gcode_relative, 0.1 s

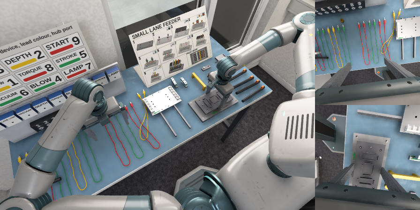R 449 -208 904, 0 0 -100, 100 -1 0, 100. L 478 349 1085, 0 0 -100, 0 -100 0, 128. Base. Camera 96 315 1775, 47 -23 -85, -50 -87 -4

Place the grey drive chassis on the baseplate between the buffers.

T1 G91 G1 X0.0 Y0.0 Z0.0 A0.0 B0.0 C0.0 S114.8
